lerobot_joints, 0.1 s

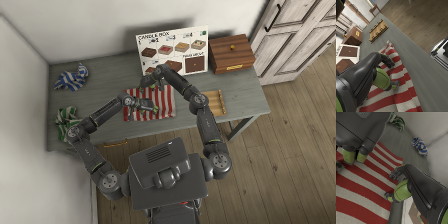R joints 78 3 -86 35 113 -62 -64, 603 27 836, 0 -1 -100, 8 100 -1, 49, tips 15 15 125, 24 79 126, 6 79 125, -10 40 66, -22 39 60. L joints 73 35 -86 94 101 -56 -43, 450 44 838, -1 -1 -100, 6 100 -1, 49, tips 15 -15 125, 24 -79 126, 7 -79 126, -10 -40 66, -22 -39 59. Torso joints 381. Base. Camera -38 -5 2052, 36 -5 -93, -18 -98 -2
{"right_j1.pos": 78.4, "right_j2.pos": 3.0, "right_j3.pos": -86.2, "right_j4.pos": 35.1, "right_j5.pos": 113.3, "right_j6.pos": -62.4, "right_j7.pos": -63.6, "right_grip.pos": 51, "right_thumb_x.pos": 14.9, "right_thumb_y.pos": 14.7, "right_thumb_z.pos": 124.7, "right_index_x.pos": 23.9, "right_index_y.pos": 79.1, "right_index_z.pos": 125.7, "right_middle_x.pos": 6.3, "right_middle_y.pos": 78.8, "right_middle_z.pos": 125.3, "right_ring_x.pos": -9.9, "right_ring_y.pos": 40.2, "right_ring_z.pos": 66.0, "right_little_x.pos": -21.5, "right_little_y.pos": 39.2, "right_little_z.pos": 60.0, "left_j1.pos": 73.4, "left_j2.pos": 35.2, "left_j3.pos": -85.9, "left_j4.pos": 93.6, "left_j5.pos": 101.0, "left_j6.pos": -56.1, "left_j7.pos": -43.3, "left_grip.pos": 51, "left_thumb_x.pos": 15.0, "left_thumb_y.pos": -14.7, "left_thumb_z.pos": 124.5, "left_index_x.pos": 23.8, "left_index_y.pos": -78.8, "left_index_z.pos": 125.8, "left_middle_x.pos": 6.8, "left_middle_y.pos": -79.2, "left_middle_z.pos": 125.8, "left_ring_x.pos": -10.0, "left_ring_y.pos": -40.3, "left_ring_z.pos": 66.4, "left_little_x.pos": -21.7, "left_little_y.pos": -39.1, "left_little_z.pos": 59.1, "t1.pos": 380.5, "forward.pos": 0.0, "left.pos": 0.0, "turn_left.pos": 0.0}

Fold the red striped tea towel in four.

{"right_j1.pos": 78.3, "right_j2.pos": 2.9, "right_j3.pos": -86.3, "right_j4.pos": 34.8, "right_j5.pos": 113.3, "right_j6.pos": -62.4, "right_j7.pos": -63.7, "right_grip.pos": 51, "right_thumb_x.pos": 14.9, "right_thumb_y.pos": 14.5, "right_thumb_z.pos": 124.7, "right_index_x.pos": 23.9, "right_index_y.pos": 78.4, "right_index_z.pos": 125.7, "right_middle_x.pos": 6.3, "right_middle_y.pos": 79.3, "right_middle_z.pos": 125.5, "right_ring_x.pos": -10.0, "right_ring_y.pos": 40.2, "right_ring_z.pos": 65.9, "right_little_x.pos": -21.3, "right_little_y.pos": 39.1, "right_little_z.pos": 59.3, "left_j1.pos": 73.2, "left_j2.pos": 35.8, "left_j3.pos": -86.1, "left_j4.pos": 95.1, "left_j5.pos": 100.3, "left_j6.pos": -55.6, "left_j7.pos": -42.3, "left_grip.pos": 51, "left_thumb_x.pos": 15.1, "left_thumb_y.pos": -15.2, "left_thumb_z.pos": 124.5, "left_index_x.pos": 23.7, "left_index_y.pos": -79.0, "left_index_z.pos": 125.8, "left_middle_x.pos": 6.7, "left_middle_y.pos": -78.5, "left_middle_z.pos": 125.7, "left_ring_x.pos": -10.0, "left_ring_y.pos": -40.5, "left_ring_z.pos": 65.8, "left_little_x.pos": -21.3, "left_little_y.pos": -39.6, "left_little_z.pos": 58.8, "t1.pos": 380.5, "forward.pos": 0.1, "left.pos": -0.2, "turn_left.pos": 0.0}
